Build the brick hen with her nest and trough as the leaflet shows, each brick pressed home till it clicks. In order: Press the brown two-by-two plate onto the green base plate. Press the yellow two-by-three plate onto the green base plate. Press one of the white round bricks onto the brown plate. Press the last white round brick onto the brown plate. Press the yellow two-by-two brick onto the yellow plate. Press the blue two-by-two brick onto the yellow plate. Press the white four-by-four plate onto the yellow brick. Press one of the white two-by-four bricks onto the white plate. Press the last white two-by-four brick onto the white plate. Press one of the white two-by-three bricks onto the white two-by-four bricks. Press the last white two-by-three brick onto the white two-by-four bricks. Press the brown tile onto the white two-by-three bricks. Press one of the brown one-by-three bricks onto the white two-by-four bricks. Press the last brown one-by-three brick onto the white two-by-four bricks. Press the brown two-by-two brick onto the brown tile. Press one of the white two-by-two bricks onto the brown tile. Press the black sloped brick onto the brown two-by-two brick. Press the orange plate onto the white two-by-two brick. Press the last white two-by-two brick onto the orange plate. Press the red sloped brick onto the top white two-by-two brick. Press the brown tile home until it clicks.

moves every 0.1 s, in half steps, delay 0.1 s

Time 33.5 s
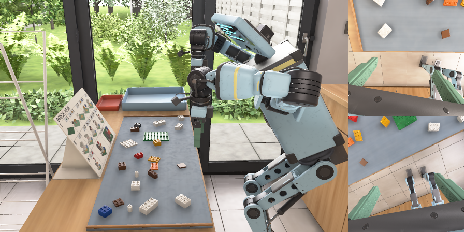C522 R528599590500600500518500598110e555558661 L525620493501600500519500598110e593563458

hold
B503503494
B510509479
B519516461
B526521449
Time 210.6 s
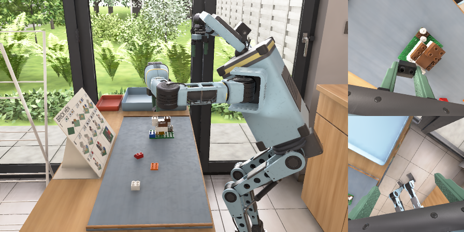C522 R541590737500600500569500572110e605569762 L480640622500600500543501410031e495597548

L560510469499548498500
L549514475499540498500
L536516481500528497500
L520512489502514499500
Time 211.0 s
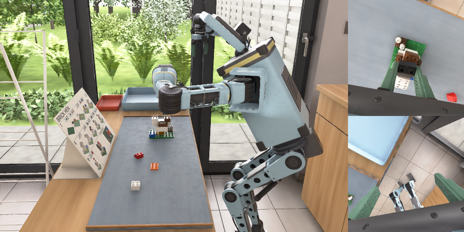C522 R541590737500600500569500572110e605569762 L492642616500600500511500401031e498599540

hold
L500500500500502500500
hold
hold
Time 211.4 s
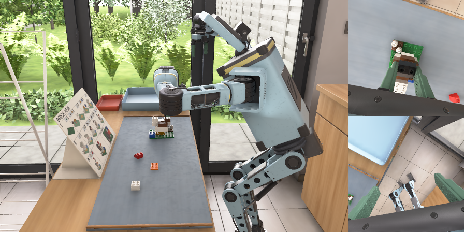C522 R541590737500600500569500572110e605569762 L493643615500600500507500400031e498600538

L500504500
L499506498498500501500
L499508498
L500508500
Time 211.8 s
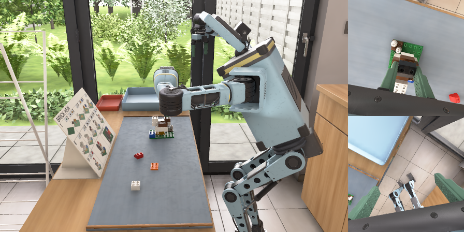C522 R541590737500600500569500572110e605569762 L493644615500600500507500400031e498600538

L500508500
L500508500
L497510500
L497510500
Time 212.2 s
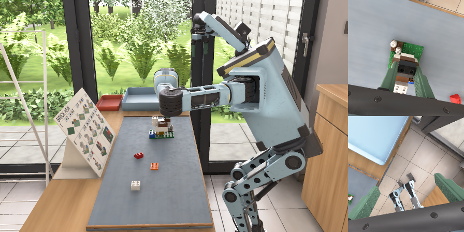C522 R541590737500600500569500572110e605569762 L493646615500600500507500400031e498601538

L497512500
L496516498
hold
hold
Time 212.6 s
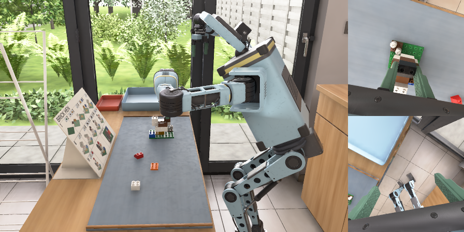C522 R541589737500600500569500572110e605569762 L493647615500600500507500400031e498601538

L497510500500500503500
hold
hold
L496510498
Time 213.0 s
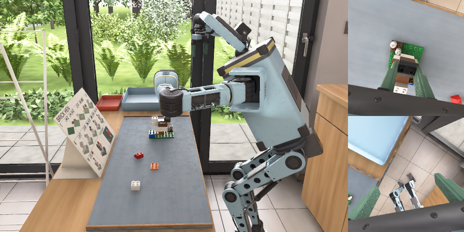C522 R541590737500600500569500572110e605569762 L493647615499600500507500400031e498601538

hold
L497506500
L500502500500500500510
L500500500500500500508
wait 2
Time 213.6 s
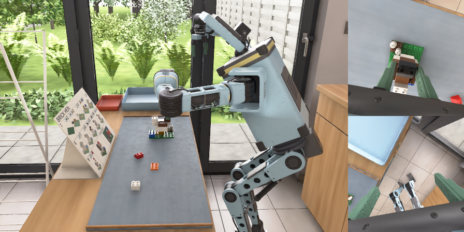C522 R541590737500600500569500572110e605569762 L493647615499600500507500400039e498601538

hold
hold
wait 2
L500470500
L499442496500498500500e498468501
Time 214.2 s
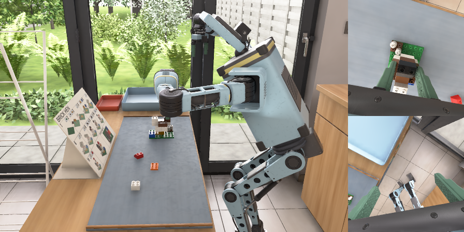C522 R541590737500600500569500572110e605569762 L493647615499600500507500400039e498601538

L497446474500486500500e510468474
L494466445500472500504
L491482420502458499500
L488496404502450499500
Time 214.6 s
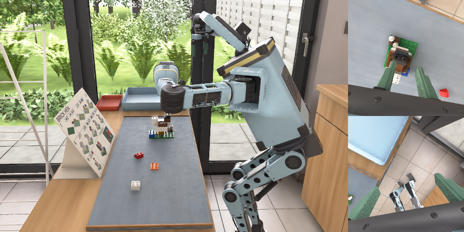C522 R541589737500600500569500572110e605569763 L492636609499600500517500401042e501596533

L487510396499448498500
L489520398499448498500
L487526399500448500500
L487530399498448501500
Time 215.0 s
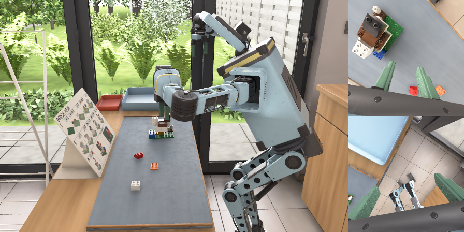C522 R541590737500600500569500572110e605569763 L489638587499600500553500415043e513597515

L489532398497448500500
L487532399500450500500
L487534399500450500500
L488536401500450500500
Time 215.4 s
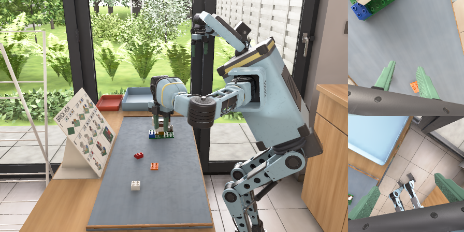C522 R541590737500600500569500572110e605569763 L486645566499600500582501442043e528598501

L490538402500450500500
L490540402500450500500
L490540410499454498500e545496479
L491540420497460500500e534500485
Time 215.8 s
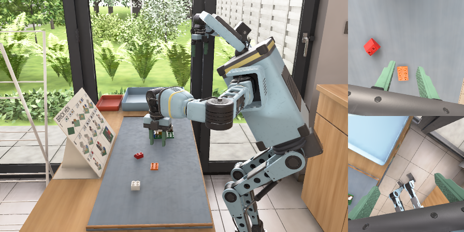C522 R541590737500600500569500572110e605569763 L484653544500600501597500477043e542596493

L493538438498470501500e524500488
L494532455500478500500e515500493
L497520477500488500500
hold
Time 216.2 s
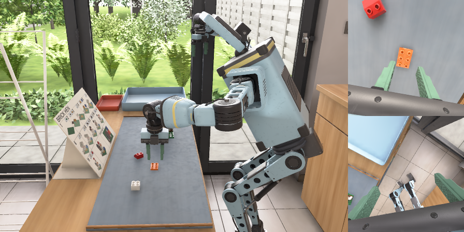C522 R541589737500600500569500572110e605569762 L482661530500600500600500501043e547596491

hold
hold
hold
L497516503
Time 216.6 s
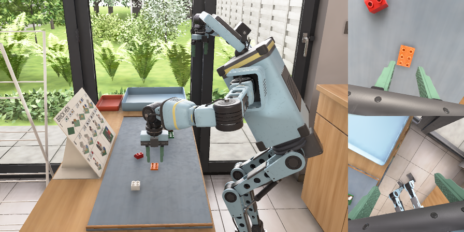C522 R541590737500600500569500572110e605569762 L482662530500600500600500503043e548596490

L494532505500502500500
L495538504
L498532501
L500520500
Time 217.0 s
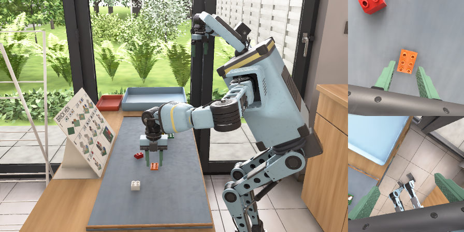C522 R541590737500600500569500572110e605569762 L481669530500600500600500502043e546596491

L500508500
L500504500
hold
hold
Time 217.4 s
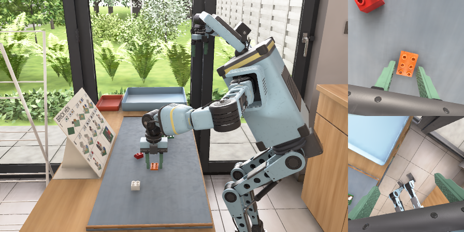C522 R541590737500600500569500572110e605569762 L481670530500600500600500502043e545597491

L500500500500500500479
hold
hold
hold
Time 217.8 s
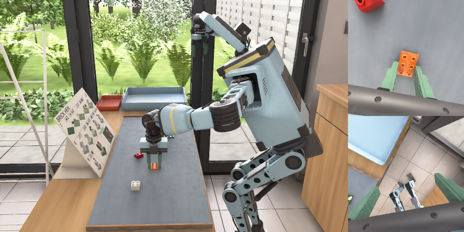C522 R541590737500600500569500572110e605569762 L481671530500600500600500502031e545597491

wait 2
L500478500
L500458503500498500500
L499452524500488500500
L495454548500474500500
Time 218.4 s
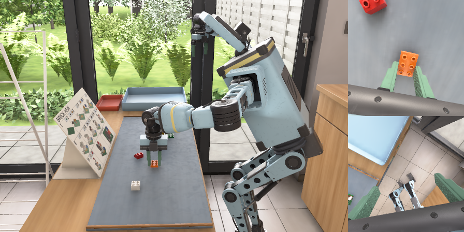C522 R541590737500600500569500572110e605569762 L481666531500600500600500503031e546596491

L494456572500462500500
L494458588502452499500
L494462593502448499500
L493464596502446499500
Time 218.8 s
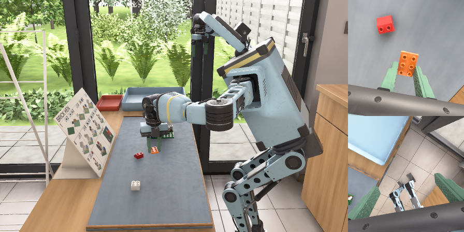C522 R541590737500600500569500572110e605569762 L480656545500600500596500529031e539597494

L495466598500446500500
L493468599500446500500e432500546
L493468599502446499500
L493470599502444499500
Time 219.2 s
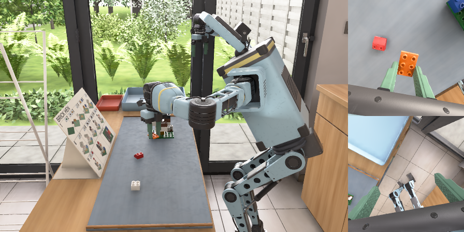C522 R541590737500600500569500572110e605569762 L479649565499600500576501565031e525599503

L496474599502444499500
L495474598500444500500
L493476599500444500500e440492575
L493482599502444499500e447490577
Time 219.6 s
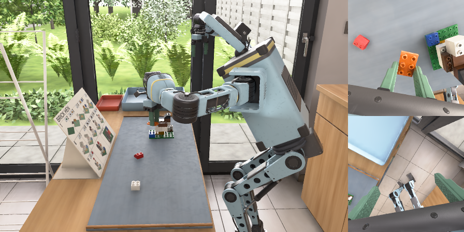C522 R541589737500600500569500572110e605569762 L478642587500600500543500590031e510598517

L495494595502448499500e454494577
L496506586500452500500
L497518565500462500500
L497522547500472500500
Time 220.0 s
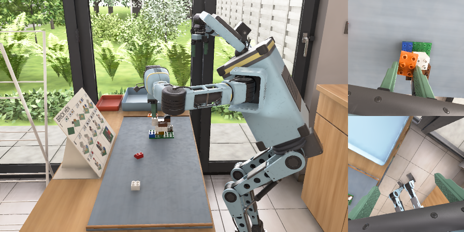C522 R541590737500600500569500572110e605569762 L477641607500600500506500600031e500597534

L498514523
L499504508501496502500
L500500500
hold
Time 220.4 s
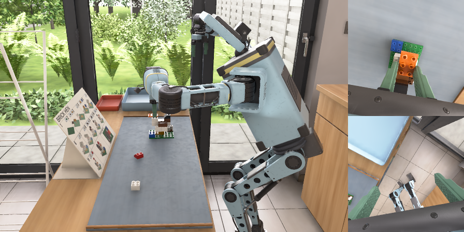C522 R541590737500600500569500572110e605569762 L477643614500600500493500600031e498598540

hold
hold
L500502500499502498500
L501506502
L501508502498502501500
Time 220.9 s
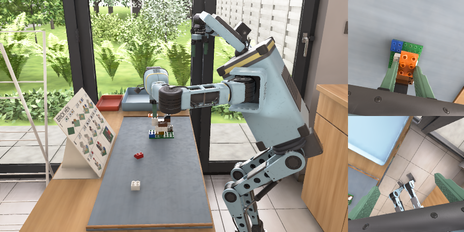C522 R541590737500600500569500572110e605569762 L477644613500600500493500600031e498599540

L500508500
L500508500
L500508500500500500504
L503510500
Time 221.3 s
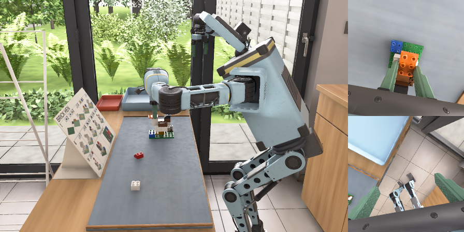C522 R541590737500600500569500572110e605569762 L477645614499600499494501600031e498599540

L504514499
L504518499500500497500
L503516500
L503514500
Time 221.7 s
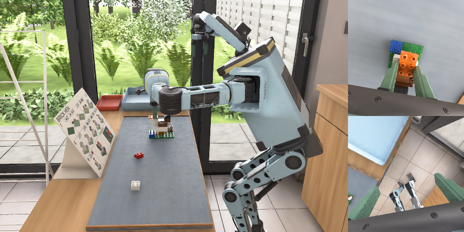C522 R541590737500600500569500572110e605569762 L477646614499600499494500600031e498600540

hold
hold
L502508499
L500502500500500497510
L500500500499500498508
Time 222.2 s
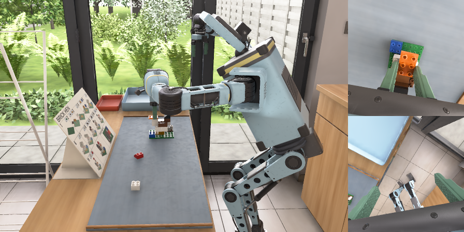C522 R541590737500600500569500572110e605569762 L477646614500600500494500600032e498600540

L500498500500500500500
hold
L500500500
hold
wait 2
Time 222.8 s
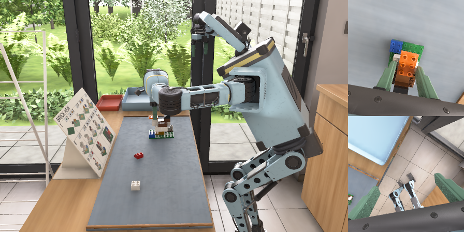C522 R541590737500600500569500572110e605569762 L477646614500600500494500600039e498600540

L500478500
L499458496
L497458471
L496470441500500500504e520482452
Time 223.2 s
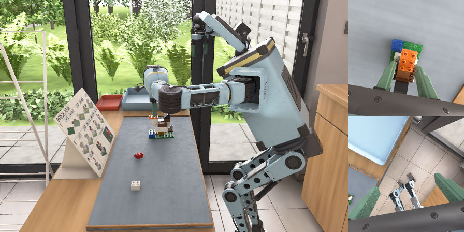C522 R541590737500600500569500572110e605569762 L477641613500600500494500600039e498598540

L492482411e534488428
L490494394500502500500e545498416
L490504387e554500414
L490508387
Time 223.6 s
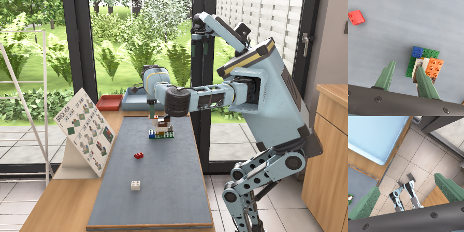C522 R541590737500600500569500572110e605570762 L475638593500600500495500600043e504596526

L491512388
L493516387
L490516387
L491518388
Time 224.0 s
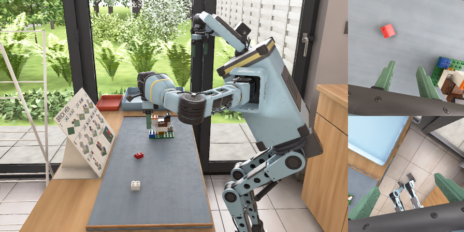C522 R541590737500600500569500572110e605569762 L473641568500600500495500600043e518597509

L491520388
L491520388
L491522388498502501500
L491524388
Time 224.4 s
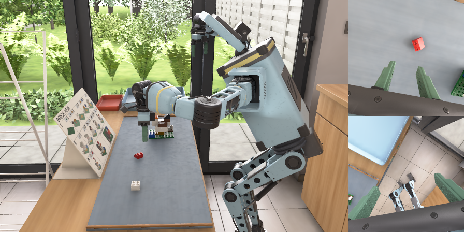C522 R541590737500600500569500572110e605569762 L470645544500600500495500600043e530597499

L489526390
L492528390
L492530390
L492532393
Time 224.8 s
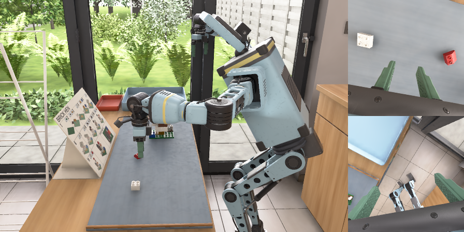C522 R541590737500600500569500572110e605569762 L468651520500600500496500600043e540596494

L493534400
L495534409
L494534430498500501500
L496532451
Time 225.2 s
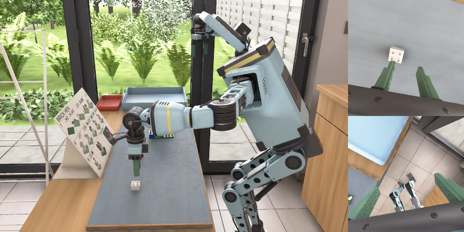C522 R541590737500600500569500572110e605569762 L466658500501600501496499600043e543596492

L498520476
hold
hold
hold
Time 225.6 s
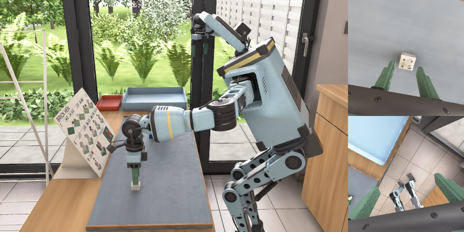C522 R541590737500600500569500572110e605569762 L466662495500600501496499600043e542596493

hold
L496508501
L494520502498502501500
L497532503
L500538500
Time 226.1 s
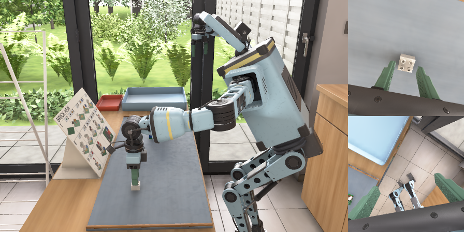C522 R541590737500600500569500572110e605569762 L465664495500600500496500600043e542597493

L502528499
L500512500
hold
hold
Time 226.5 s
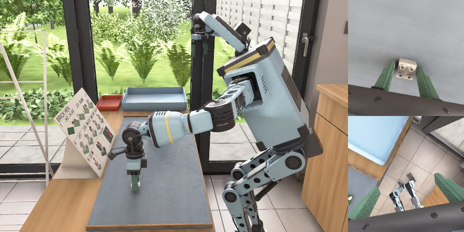C522 R541590737500600500569500572110e605569762 L465670495500600500496500600043e541598493

L500500500500500500479
hold
hold
hold
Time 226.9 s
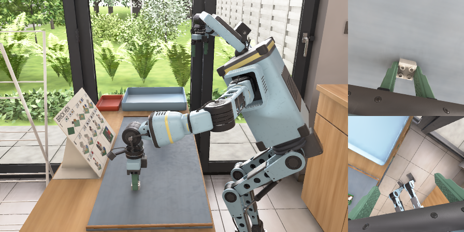C522 R541590737500600500569500572110e605569762 L465670495500600500496500600031e541598493

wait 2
L500480500
L500458503
L502452524
L504456549
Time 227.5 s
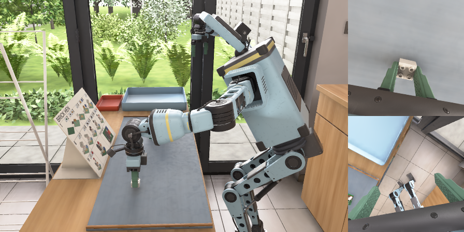C522 R541590737500600500569500572110e605569762 L465665496499600500496500600031e542597493

L506460573502498499500
L506462589
L506464599
L507468600
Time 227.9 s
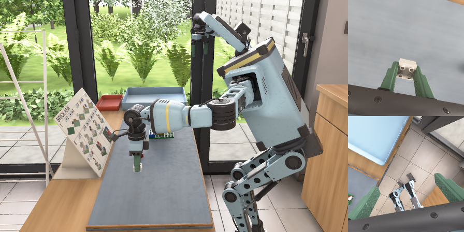C522 R541590737500600500569500572110e605569762 L467656510500600500496500600031e542596493

L507470600
L509472602502500499500
L509474602502498499500
L509476602
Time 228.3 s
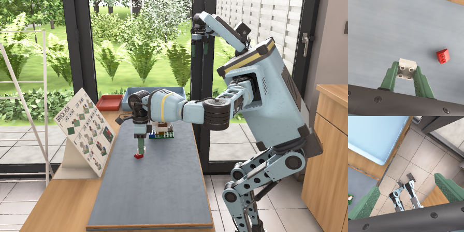C522 R541590737500600500569500572110e605569762 L469649532499600500496500600031e537597495

L507476600
L507478603502500499500e450502531
L507480603
L509480602
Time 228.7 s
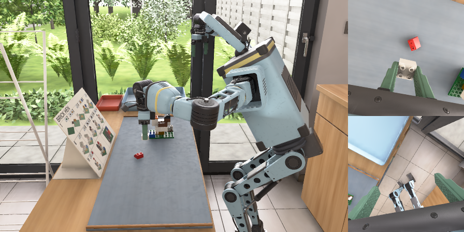C522 R541590737500600500569500572110e605569762 L471644553500600500495500600031e527599501

L510482603
L510482603502498499500
L510484603
L509486602
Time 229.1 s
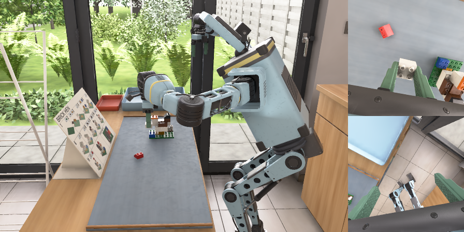C522 R541590737500600500569500572110e605569762 L473640576500600500494500600031e515600512

L507488603e448496572
L509492602e451494576
L509500596e459502573
L509510586e467506566
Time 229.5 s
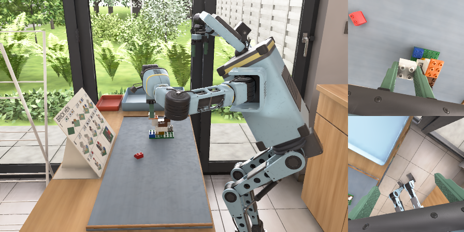C522 R541589737500600500569500572110e605569762 L475637598500600500494500600031e503600528

L506518567
L504522546500498500500
L502516522
L499506506
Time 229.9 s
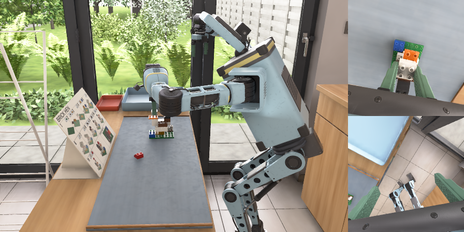C522 R541590737500600500569500572110e605569762 L477640613500600500493500600031e498601540

hold
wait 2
L501502502
L503504500
L502506499
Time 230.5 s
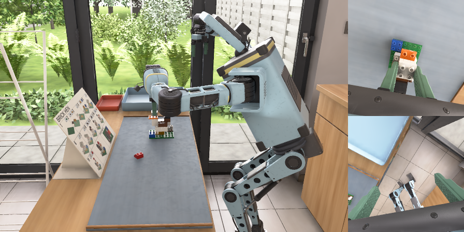C522 R541590737500600500569500572110e605569762 L477641614500600500493500600031e497602541

L499506498
L500508500
L501508502
L503510500
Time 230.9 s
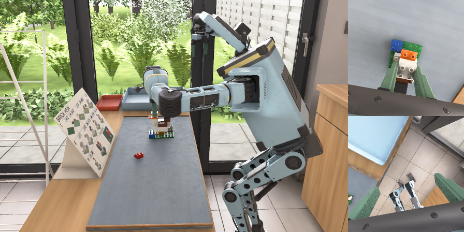C522 R541590737500600500569500572110e605569762 L477643614500600500493500600031e497602541

L503510500
L503514500499500498500
L503518500
hold
